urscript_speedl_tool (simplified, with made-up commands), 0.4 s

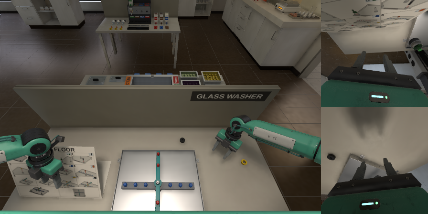R 315 745 342, -24 94 -24, 71 0 -71, 54. L -426 627 166, -10 94 -33, 95 0 -31, 53. Base. Head 0 48. Camera 867, 0 75 67, 100 0 0

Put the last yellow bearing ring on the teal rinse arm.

right: speedl(in_tool([0.184, 0.162, 0.005, 0.00, 0.00, 0.00]), a=5)
right: rq_move(130)
left: speedl(in_tool([0.000, 0.001, 0.000, 0.00, 0.00, 0.00]), a=5)
left: rq_move(132)
set_base([0.000, 0.000, 0.000])
set_head([0.00, 0.00])
